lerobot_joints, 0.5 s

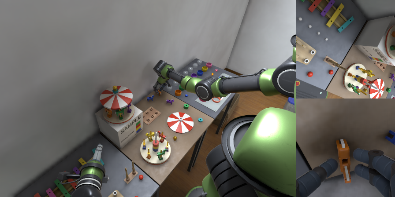R joints 8 43 43 -31 -78 -83, 736 -345 40, 20 14 -97, 12 98 17, 20, tips 0 -19 145, 12 18 146, -12 19 146. L joints 51 12 135 86 -107 130, 437 367 337, 52 -27 -81, 44 -73 52, 126, tips 0 75 145, 12 -74 147, -12 -74 147. Torso joints 584. Base. Camera 123 457 934, 48 -53 -70, -75 -67 0
{"right_j1.pos": 8.1, "right_j2.pos": 43.3, "right_j3.pos": 43.1, "right_j4.pos": -30.9, "right_j5.pos": -78.4, "right_j6.pos": -82.6, "right_grip.pos": 16, "right_thumb_x.pos": 0.0, "right_thumb_y.pos": -18.9, "right_thumb_z.pos": 145.1, "right_index_x.pos": 11.5, "right_index_y.pos": 18.1, "right_index_z.pos": 146.4, "right_middle_x.pos": -11.5, "right_middle_y.pos": 18.7, "right_middle_z.pos": 146.4, "left_j1.pos": 51.2, "left_j2.pos": 11.8, "left_j3.pos": 135.2, "left_j4.pos": 86.0, "left_j5.pos": -107.2, "left_j6.pos": 129.7, "left_grip.pos": 100, "left_thumb_x.pos": 0.0, "left_thumb_y.pos": 75.2, "left_thumb_z.pos": 145.4, "left_index_x.pos": 11.5, "left_index_y.pos": -74.1, "left_index_z.pos": 146.5, "left_middle_x.pos": -11.5, "left_middle_y.pos": -74.1, "left_middle_z.pos": 146.5, "t1.pos": 583.6, "forward.pos": 0.0, "left.pos": 0.0, "turn_left.pos": 0.0}

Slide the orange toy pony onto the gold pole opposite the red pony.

{"right_j1.pos": 8.1, "right_j2.pos": 43.8, "right_j3.pos": 40.3, "right_j4.pos": -31.1, "right_j5.pos": -76.5, "right_j6.pos": -81.3, "right_grip.pos": 11, "right_thumb_x.pos": 0.0, "right_thumb_y.pos": -15.4, "right_thumb_z.pos": 145.1, "right_index_x.pos": 11.5, "right_index_y.pos": 14.1, "right_index_z.pos": 146.4, "right_middle_x.pos": -11.5, "right_middle_y.pos": 14.7, "right_middle_z.pos": 146.4, "left_j1.pos": 51.2, "left_j2.pos": 11.8, "left_j3.pos": 135.2, "left_j4.pos": 86.0, "left_j5.pos": -107.2, "left_j6.pos": 129.7, "left_grip.pos": 100, "left_thumb_x.pos": 0.0, "left_thumb_y.pos": 75.2, "left_thumb_z.pos": 145.4, "left_index_x.pos": 11.5, "left_index_y.pos": -74.1, "left_index_z.pos": 146.5, "left_middle_x.pos": -11.5, "left_middle_y.pos": -74.1, "left_middle_z.pos": 146.5, "t1.pos": 583.6, "forward.pos": 0.0, "left.pos": 0.0, "turn_left.pos": 0.0}
